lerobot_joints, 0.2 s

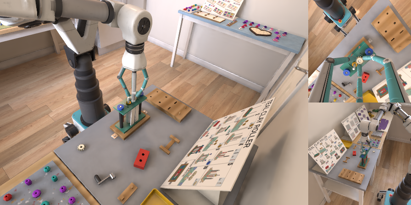R joints 122 35 -111 127 106 -75 70, 469 -72 158, 0 -1 -100, 96 26 -1, 23, tips 0 -18 199, 16 9 199, -16 9 199. Torso joints 307. Base. Camera 835 -450 637, -41 60 -69, 76 64 10
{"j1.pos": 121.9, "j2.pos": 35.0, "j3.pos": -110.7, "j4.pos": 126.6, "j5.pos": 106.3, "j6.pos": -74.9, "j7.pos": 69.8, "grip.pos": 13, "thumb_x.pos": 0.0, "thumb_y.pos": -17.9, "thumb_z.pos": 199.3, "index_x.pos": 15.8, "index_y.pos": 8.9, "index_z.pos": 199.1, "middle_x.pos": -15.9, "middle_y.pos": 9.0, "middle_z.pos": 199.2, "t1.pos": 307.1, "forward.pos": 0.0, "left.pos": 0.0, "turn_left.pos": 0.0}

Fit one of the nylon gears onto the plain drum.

{"j1.pos": 121.8, "j2.pos": 35.0, "j3.pos": -110.7, "j4.pos": 126.6, "j5.pos": 106.3, "j6.pos": -74.9, "j7.pos": 69.8, "grip.pos": 5, "thumb_x.pos": 0.0, "thumb_y.pos": -12.9, "thumb_z.pos": 197.3, "index_x.pos": 10.8, "index_y.pos": 4.9, "index_z.pos": 197.1, "middle_x.pos": -11.0, "middle_y.pos": 5.0, "middle_z.pos": 197.2, "t1.pos": 307.1, "forward.pos": 0.0, "left.pos": 0.0, "turn_left.pos": 0.0}
